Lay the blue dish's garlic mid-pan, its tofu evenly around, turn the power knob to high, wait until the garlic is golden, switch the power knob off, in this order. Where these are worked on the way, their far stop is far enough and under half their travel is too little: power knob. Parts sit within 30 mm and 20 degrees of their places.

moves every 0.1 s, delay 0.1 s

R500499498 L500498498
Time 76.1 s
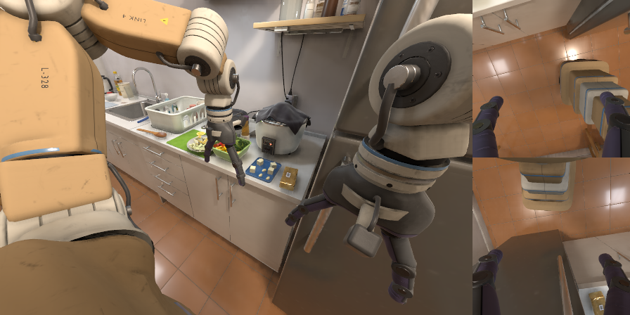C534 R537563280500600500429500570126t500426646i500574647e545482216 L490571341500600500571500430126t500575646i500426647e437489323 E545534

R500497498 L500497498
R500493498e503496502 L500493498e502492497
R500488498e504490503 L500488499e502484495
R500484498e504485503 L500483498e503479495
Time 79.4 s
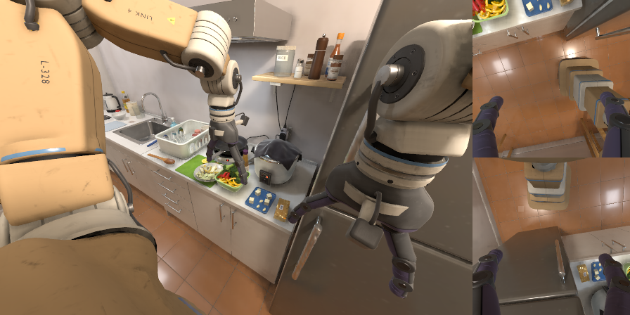C534 R538563282500600500429500570126t500426646i500574647e551483219 L491571342500600500571500430126t500575646i500426647e440485319 E545534

hold
L498497500501498499500
L493496504501494498500
L487496509501490497500
L481497514501486495500e479505499
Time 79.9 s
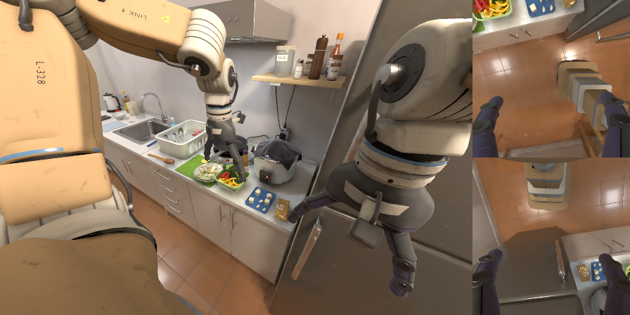C534 R538563282500600500429500570126t500426646i500574647e551483219 L489570344502600501575499434126t500575646i500426647e438486319 E545534

L476498517501482493500e471507498
L472500517500478492500e467512498
L469504516499475491500e463518499
L467511513497473491500e460525500
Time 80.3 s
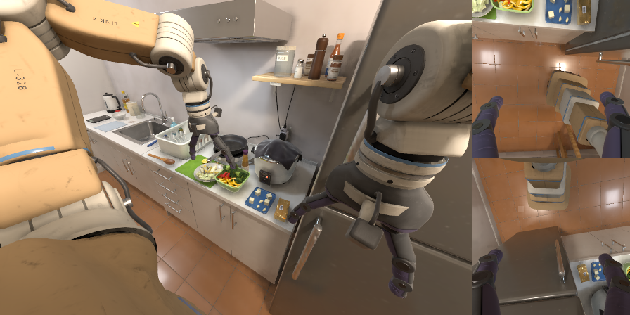C534 R538563282500600500429500570126t500426646i500574647e552483219 L479571352513599503590489459126t500575646i500426647e425489318 E545534

L468518510494472490500e459532502
L473526505492473489500e461538503
L482535498489474489500
L493541491486476490500e472551509
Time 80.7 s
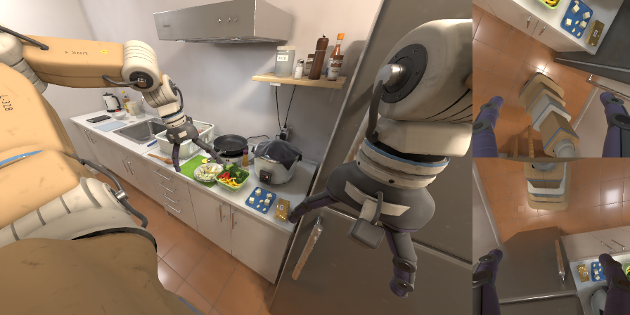C534 R539563282500600500429500570126t500426646i500574647e552483219 L467581356529596500596471500126t500575646i500426647e407503319 E545534

L505545485484480491500e481555513
L518546478483484493500e491558518
L530545471483488495500e503558522
L539541466484493497500e514553525
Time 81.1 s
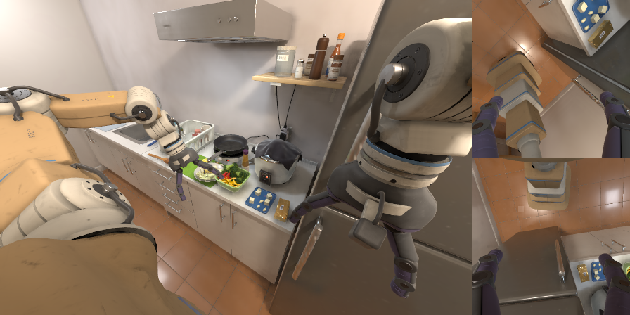C534 R539563282500600500429500570126t500426646i500574647e552483219 L472601349543589487586464535126t500575646i500426647e398527324 E545534

L543535463486498500500
L544528462488502503500e534537529
L541524461491504506500e542528529
L536518465497506508500e545514526
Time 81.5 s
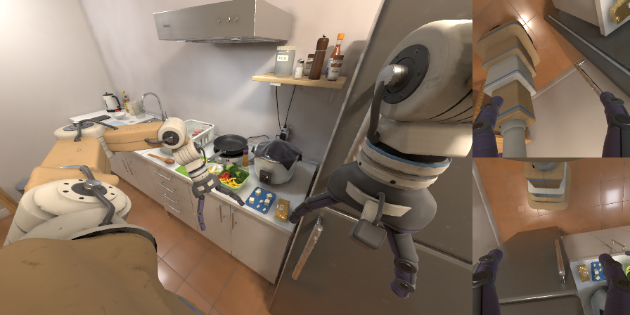C534 R539563282500600500429500570126t500426646i500574647e552483219 L490616333542585469586474543126t500575646i500426647e408548335 E545534

L528514470501508510500e549503524
L521510477505508511500e549495520
L514509485508507511500e549489517
L507506493510506511500e544484512
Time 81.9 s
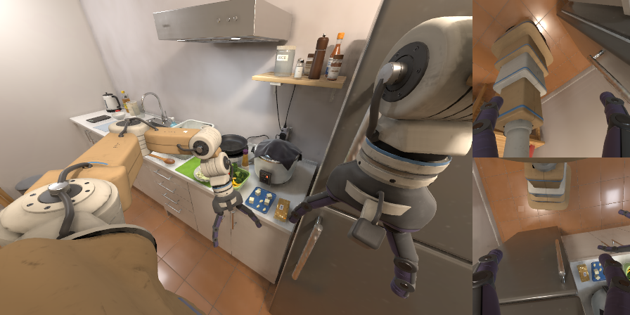C534 R539563282500600500429500570126t500426646i500574647e551483219 L501622322525591468593486533126t500575646i500426647e429550346 E545534

L503504500513506511500e541479507
L500502506514505510500e537478504
L498499510513503508500e530479500
L498496512512502507500e525478499
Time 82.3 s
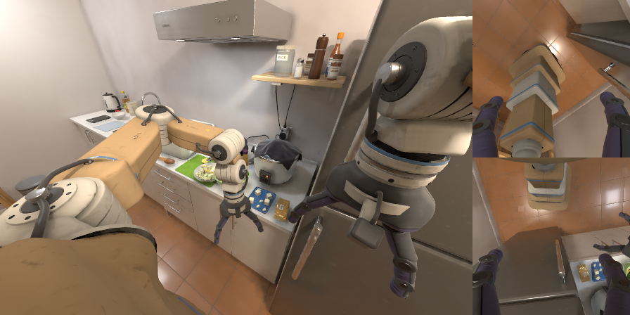C534 R538563282500600500429500570126t500426646i500574647e551483219 L501625324508598484597496524126t500575646i500426647e446542349 E545534

L497496512511501506500e521481498
L497496510509501504500e514487498
L498497506506501502500e509491498
L499498501503500501500e505497499
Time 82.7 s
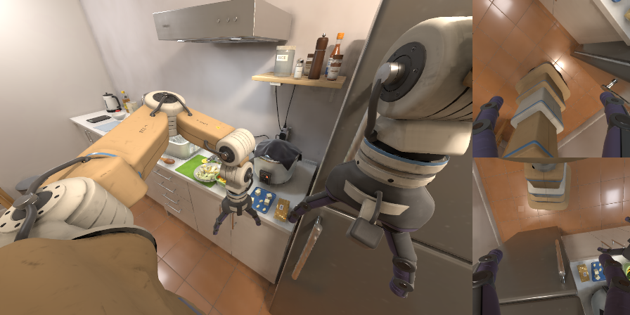C534 R538563282500600500429500570126t500426646i500574647e551483219 L500624330501600498598500522126t500575646i500426647e455534349 E545534

hold
L500498498
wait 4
L500498497
L500497496
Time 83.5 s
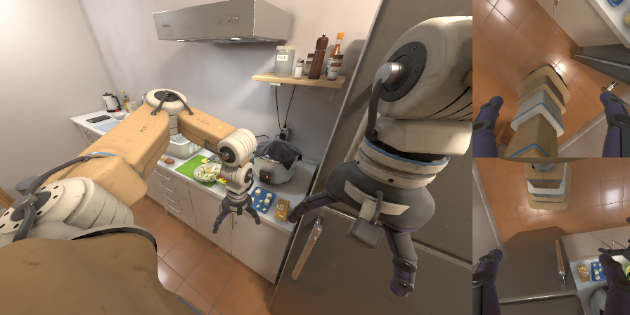C534 R538563282500600500429500570126t500426646i500574647e551483219 L500624330500600500598500522126t500575646i500426647e456533349 E545534

hold
hold
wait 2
B500504497
B499509493
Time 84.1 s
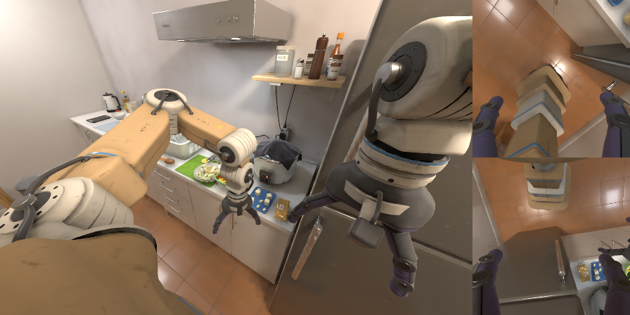C534 R538563282500600500429500570126t500426646i500574647e551483219 L500623330500600500598500522126t500575646i500426647e456532349 E545534

B499514489
B499518485
B498523481
B498528477
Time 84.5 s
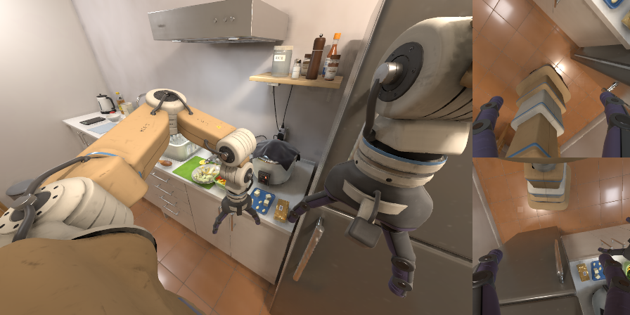C534 R538563282500600500429500570126t500426646i500574647e551483220 L500623330500600500598500522126t500575646i500426647e456532349 E545534

B498533473
B497537469
B497541466
B498545463
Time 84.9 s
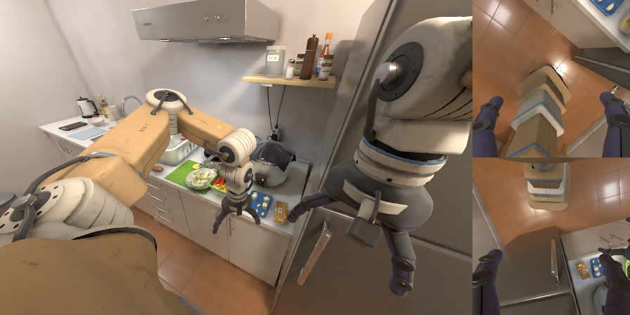C534 R538563282500600500429500570126t500426646i500574647e551483219 L500623330500600500598500522126t500575646i500426647e455532349 E545534

B498547462
B497552458
B497554456
B497556454
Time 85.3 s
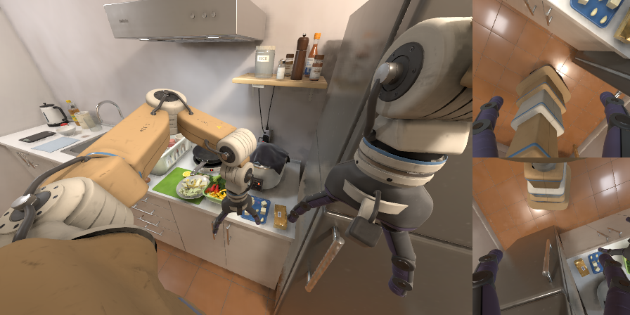C534 R538563282500600500429500570126t500426646i500574647e551483220 L500623330500600500598500522126t500575646i500426647e456533349 E545534

B497558453
B497559452
B497561450
B497561450
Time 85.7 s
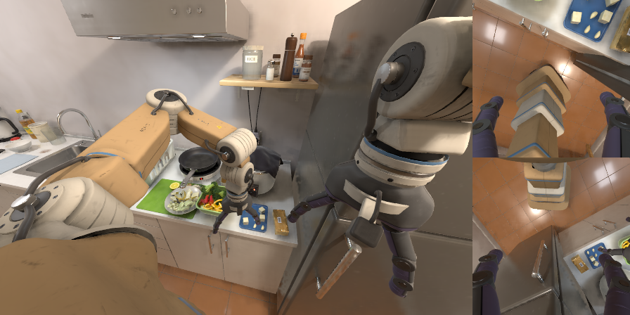C534 R538563282500600500429500570126t500426646i500574647e551483220 L500623330500600500598500522126t500575646i500426647e456532349 E545534

B497561450
B497562450
B497562450
B497559452
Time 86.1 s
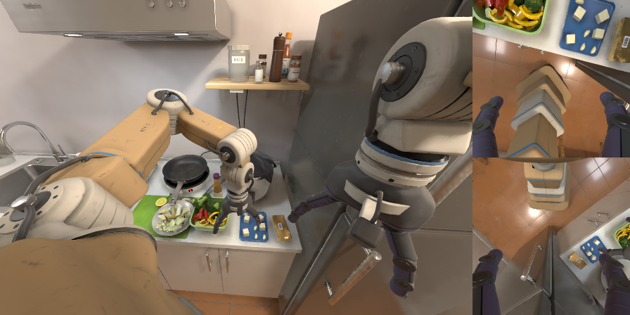C534 R538563282500600500429500570126t500426646i500574647e551483219 L500623330500600500598500522126t500575646i500426647e456532349 E545534

B497559452
B498556454
B498555455
B497552458
